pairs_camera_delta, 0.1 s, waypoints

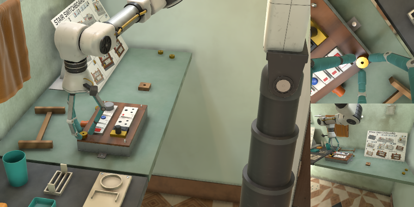R -209 82 1324, 1 86 51, -99 9 -13, 27, tips 0 -20 199, 17 10 199, -17 9 200. Base. Camera 779, -1 -87 -49

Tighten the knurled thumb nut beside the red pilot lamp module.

position x=+1 y=+4 z=+2 rotation rx=-1.0 ry=-6.6 rz=-3.4 grip=-7 thumb thumb_x=+0 thumb_y=+3 thumb_z=+1 index index_x=-3 index_y=-2 index_z=+1 middle middle_x=+5 middle_y=-2 middle_z=+0
